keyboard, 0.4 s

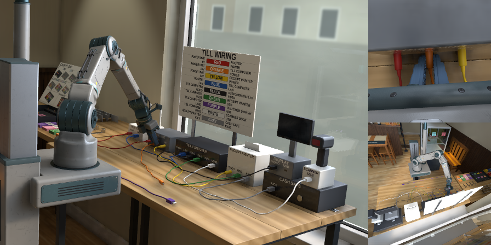R -96 553 2292, 37 88 31, 63 0 -77, 12. Base. Camera 1410, 1 19 98, 100 -7 0

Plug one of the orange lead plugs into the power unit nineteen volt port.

> a1 z13
